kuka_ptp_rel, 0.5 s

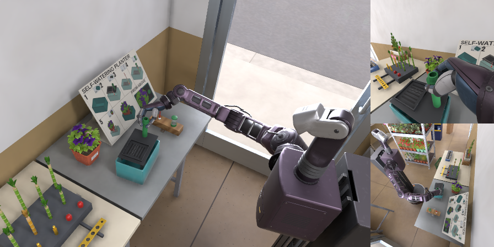R joints 43 47 -21 67 101 -61 -4, 600 -277 209, 7 75 -66, 98 7 18, 10, tips 12 28 104, 17 50 105, 3 51 104, -11 49 101, -23 48 92. Torso joints 741. Base. Camera 315 554 1084, 10 -71 -69, -96 -24 11

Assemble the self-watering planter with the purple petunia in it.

PTP_REL {A1 -2.43, A2 -1.15, A3 0.53, A4 -0.73, A5 0.03, A6 1.52, A7 -2.27}
GRIP(0.1)
